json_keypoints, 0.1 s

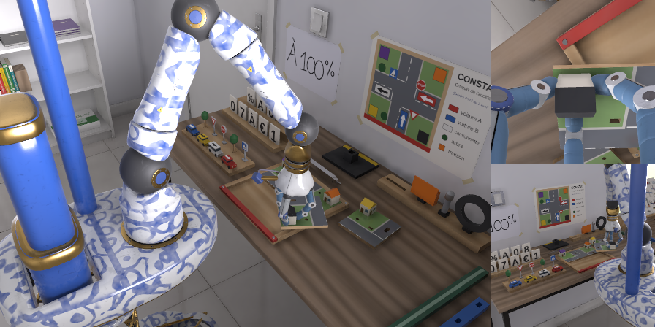R 367 -133 85, -4 2 -100, 88 48 -2, 29, tips 0 -22 146, 22 13 147, -16 11 145. Base. Camera -178 -778 827, 44 69 -57, 84 -54 0
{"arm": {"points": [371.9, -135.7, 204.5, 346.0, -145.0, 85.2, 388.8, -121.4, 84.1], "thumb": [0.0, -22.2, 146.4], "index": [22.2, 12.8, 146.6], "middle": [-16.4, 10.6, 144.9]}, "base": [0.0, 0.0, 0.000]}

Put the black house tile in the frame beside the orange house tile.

{"arm": {"points": [367.2, -107.7, 197.3, 349.5, -119.0, 77.9, 372.7, -94.3, 77.0], "thumb": [1.0, -0.2, 135.4], "index": [-1.9, -9.1, 129.6], "middle": [1.1, -0.9, 134.4]}, "base": [0.0, 0.1, 0.000]}
